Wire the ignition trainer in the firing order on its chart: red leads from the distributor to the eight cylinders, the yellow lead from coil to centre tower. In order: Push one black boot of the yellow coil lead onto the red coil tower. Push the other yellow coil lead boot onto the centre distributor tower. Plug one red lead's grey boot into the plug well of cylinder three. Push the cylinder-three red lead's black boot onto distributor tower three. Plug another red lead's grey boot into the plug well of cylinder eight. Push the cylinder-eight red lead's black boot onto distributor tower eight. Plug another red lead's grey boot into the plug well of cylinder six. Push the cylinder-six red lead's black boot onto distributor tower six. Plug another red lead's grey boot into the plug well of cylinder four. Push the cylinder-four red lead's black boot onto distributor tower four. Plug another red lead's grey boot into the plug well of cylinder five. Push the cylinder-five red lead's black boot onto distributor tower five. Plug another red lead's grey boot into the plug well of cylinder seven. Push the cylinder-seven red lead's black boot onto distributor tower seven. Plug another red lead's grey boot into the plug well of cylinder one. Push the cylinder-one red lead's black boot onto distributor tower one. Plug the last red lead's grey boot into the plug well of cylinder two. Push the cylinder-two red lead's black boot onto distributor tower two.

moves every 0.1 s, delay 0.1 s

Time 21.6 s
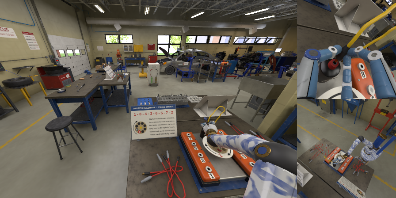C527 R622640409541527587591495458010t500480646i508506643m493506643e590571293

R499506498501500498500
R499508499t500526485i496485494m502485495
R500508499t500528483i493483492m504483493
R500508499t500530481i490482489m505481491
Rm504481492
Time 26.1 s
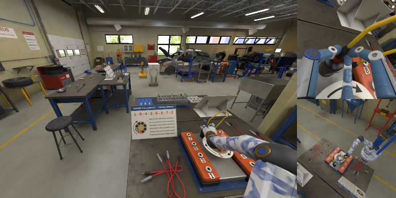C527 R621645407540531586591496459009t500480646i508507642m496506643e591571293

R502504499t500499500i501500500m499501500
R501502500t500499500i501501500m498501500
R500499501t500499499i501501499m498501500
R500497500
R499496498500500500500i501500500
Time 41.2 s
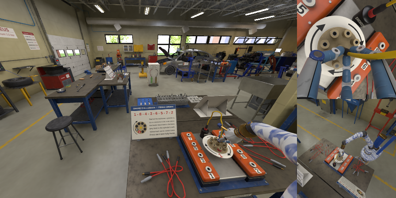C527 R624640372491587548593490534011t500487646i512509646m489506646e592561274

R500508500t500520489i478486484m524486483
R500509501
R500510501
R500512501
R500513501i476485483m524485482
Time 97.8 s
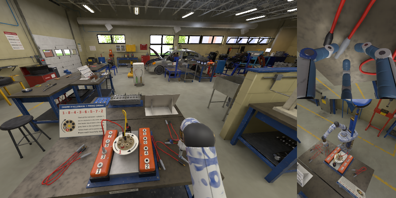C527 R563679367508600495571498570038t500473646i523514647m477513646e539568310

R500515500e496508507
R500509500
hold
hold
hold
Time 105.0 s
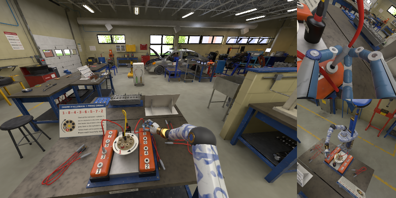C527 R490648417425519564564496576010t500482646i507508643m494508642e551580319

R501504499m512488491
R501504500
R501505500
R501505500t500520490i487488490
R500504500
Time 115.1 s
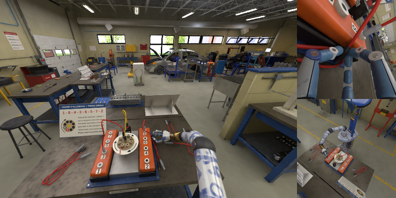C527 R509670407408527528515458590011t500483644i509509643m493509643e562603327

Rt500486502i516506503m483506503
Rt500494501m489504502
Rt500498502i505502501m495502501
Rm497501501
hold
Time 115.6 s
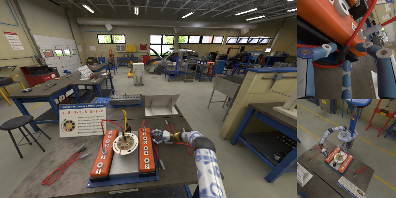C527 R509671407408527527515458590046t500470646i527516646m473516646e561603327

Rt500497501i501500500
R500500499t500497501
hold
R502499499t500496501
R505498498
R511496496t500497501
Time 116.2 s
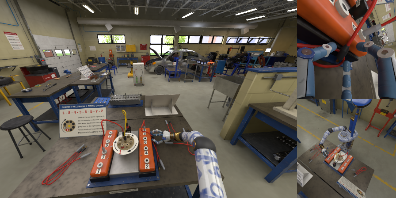C527 R509670406408527527515458590048t500467647i527516646m473516647e562602327

R518493494500500499500t500501500
R524492493
R525491492499501499500t500502499
R520493494
R510496497
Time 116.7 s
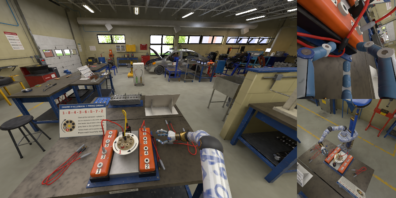C527 R520667403408528529515459590048t500468647i527516646m473516647e566598324

hold
R500500500
hold
R494502502
R483506505501499501500
R477509507502499501500
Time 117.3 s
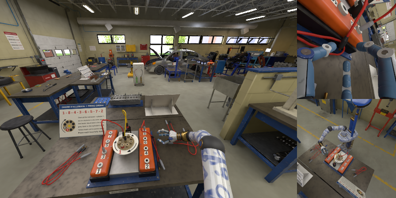C527 R520667403408528528515459590048t500468646i527516646m473516647e566599324

R478508507
R482506506e488506505
R485504505
R488503503
hold
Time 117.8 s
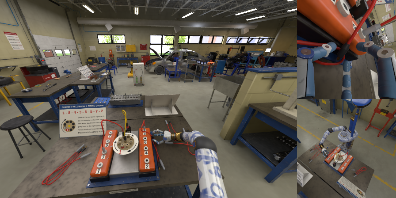C527 R510671406408527528514457589048t500468646i527516646m473516647e562602327

hold
Rt500502500i498499500m502498500
Rt500507500i493496500m507495500
Rt500511500i490494500m510494500
Rt500511501i490494500m511494500
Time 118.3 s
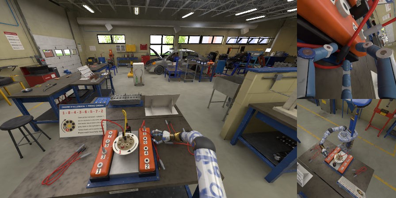C527 R509671406408527528514457589039t500473646i524514646m476513647e561602327

R500500500t500511501i490494500m511494500
Rt500502500i497498499m504498499
Rt500509495i488493493m513492492
Rt500518488i478487484m522486483
Rt500523486i475485481m525484480
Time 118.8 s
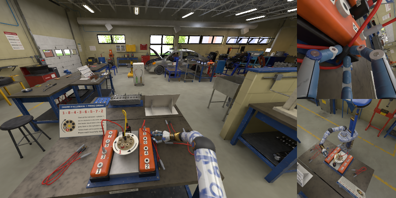C527 R509671407408527528514457589014t500482646i512507644m489508645e561602327

Ri481486485m518485485
R500500501t500522487i483484486m514484488
R499500501i480486484
Rt500520489m518485485
hold
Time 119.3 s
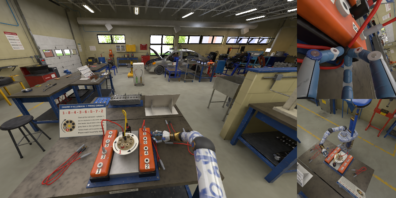C527 R508671407408527528514457589005t500486644i506507642m495507642e561603327

R500500500
hold
hold
hold
Rt500510495i490493493m510492493
Rt500499500i499500500m501500500
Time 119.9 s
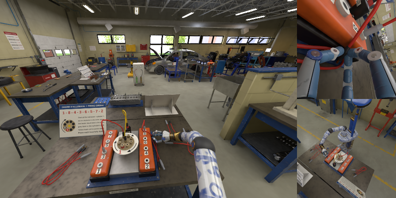C527 R508671407408527528514457589006t500485644i507507642m496507642e561603327

Ri501500500m499500500
Rt500499500i501501500m499501500
R499500500t500499499i501501499m498501499
hold
Ri501500500m499500500
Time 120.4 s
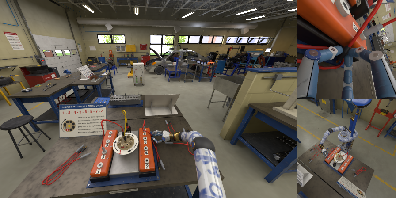C527 R508671407408527528514457589012t500482644i509509642m494509642e561603327

hold
Rt500501500
R499500500i501499500m500499500
R498501501
R497502501t500502500
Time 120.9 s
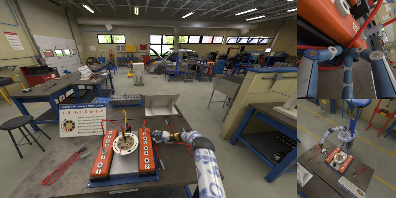C527 R508671407408527528514457589012t500482644i509509642m493509642e561603327

R497502501
Rm499498500
Rt500501499i500498500
Rt500501499
hold
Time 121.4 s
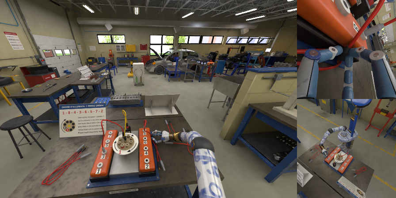C527 R507672407408527528515457589012t500482644i509509642m494510642e561604327

Rt500500501i504498503m494496503
Rt500509497i493492496m506491496
Rt500518491i482487487m517486487
Rt500521489i478486483m521485483
Rt500522488i479486483m521485483
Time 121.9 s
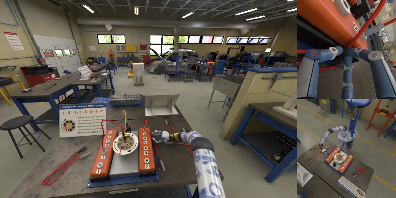C527 R507672407408527528515457589007t500484644i507507642m496508642e561604327

hold
Ri479486484m519484484
Rt500519489i479486483
hold
R499501500
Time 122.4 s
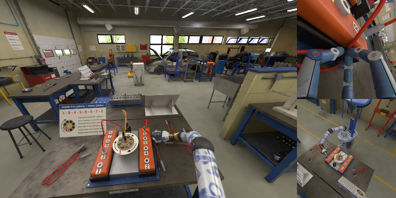C527 R507672407408527528515457589005t500486644i507506642m496507642e561604327

hold
hold
hold
hold
hold
R502488497498501498500
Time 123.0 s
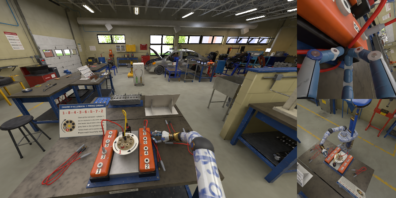C527 R507672407408527528515457589005t500486644i507506642m496507642e561604327

R504475494496502495500i478487482
R500465490492505491500
R495463486487508488500
R489464481485511486500i479486483
R486467477485514485500
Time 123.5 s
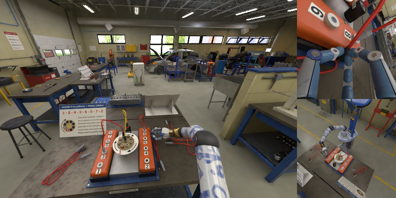C527 R507658403416543531518468593005t500486644i507506642m496507642e554578317

R482469474486516485500
R478471472488518486500
R474472471491520488500
R470474470494521489500
R465475469498522492500
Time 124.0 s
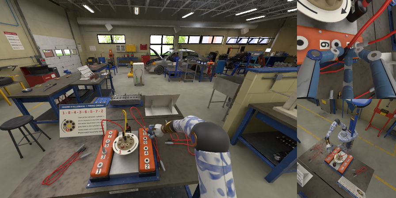C527 R498645390438566542539480590005t500486644i507506642m496507642e540556298

R462477470501523495500
R467482476503519499500
R472487484504514502500
R476493486503512502500e500496489
R476495486504512503500e510498498
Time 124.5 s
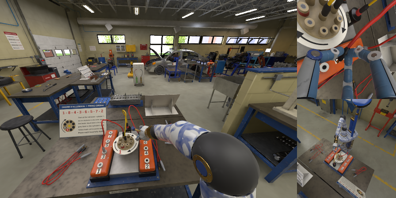C527 R481635377461568562569477569005t500486644i507506642m496507642e531545277

R472492487507512506500e513500505
R469490489508512509500
R464491490509512512500
R460494491511512515500
R459496493512512518500
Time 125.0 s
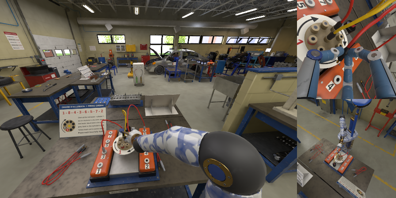C527 R465631371468554578585481549005t500486644i507506642m496507642e532547282

R460500497512510520500
R465507502511507518500
R472515508508505513500
R482520510506503508500
R490521509
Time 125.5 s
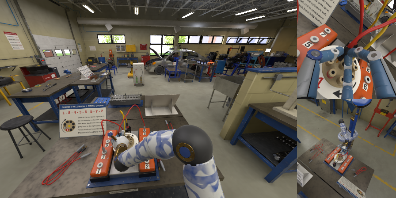C527 R447633372468530590594500534005t500486644i507506642m496507642e522559298

R497517506
R500509503
hold
R500500500
hold
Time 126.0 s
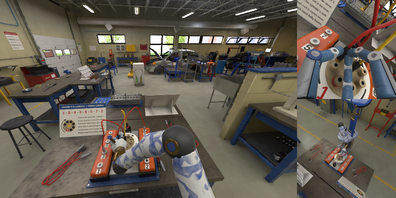C527 R446639375467528590594502534006t500485645i507507642m496507642e520563302

hold
hold
R501501498502499495500
R502501496503499492500
R501501497502499494500i480485483m518484483
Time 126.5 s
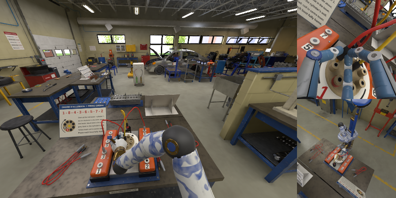C527 R446639374468528590594499534007t500484645i507507643m496507642e520563302

hold
hold
hold
hold
R501501500
R501503499t500522487i481484483
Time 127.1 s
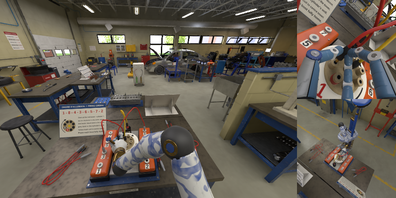C527 R446639374468528591593493535007t500484645i507507643m496507642e519563301

R501505499501500500500
R500505499
R500504499
R501505499
Ri479485483
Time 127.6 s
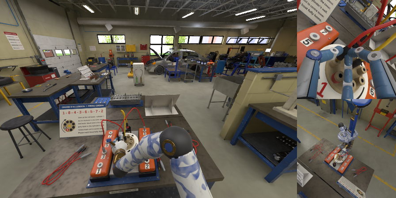C527 R446641373468526591594493535007t500484645i507507643m496507642e519564303

hold
hold
R501504498
R502504496
R502506497497500499500
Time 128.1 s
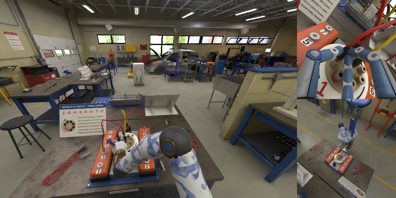C527 R447641373468526591594493535007t500484645i507507643m496507642e519564303

R503508499494500498500
R503508500490500496500
R502507500487500495500
R502511501489500496500
R502515501
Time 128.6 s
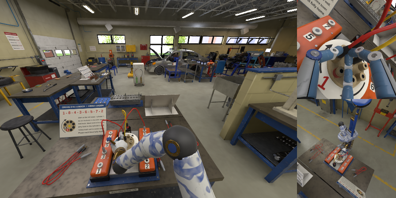C527 R447642373469538587593494535007t500484645i508508643m497507642e520562301

R502515501
hold
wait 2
R502507502t500511495i487491492m509492493
R501506502t500501500i499500500m501500500
R501505502t500499500i501500500m499500500
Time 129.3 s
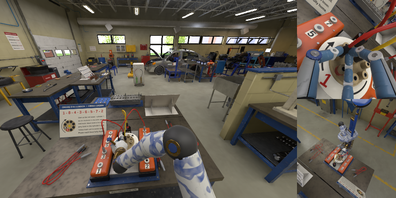C527 R447644372469541586593494536008t500484645i510508644m498507642e521561301

R501503502t500498500i501501500m498501500
R500500502t500498500m498501500
R500499501t500498499i501501499m497502500
R500498500t500498500i502501500
R501497498t500498500m498502500
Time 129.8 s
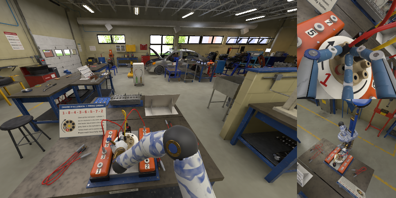C527 R447644371470542586593494536013t500481644i511510644m496508642e521561300

R502494493
R504491488501500501500t500499501i503501501m492502502
R506485483i505501502m489502504
R508480479501500501500i505501502m489501504
R509477476t500499501m492501503
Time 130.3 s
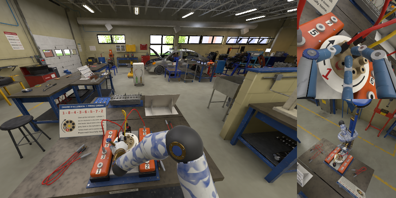C527 R449639365469541586593494536022t500479645i516511645m487511644e523555293

R509476475i503500501
R508476475t500499501
R508477477
R505486486m499500500
hold
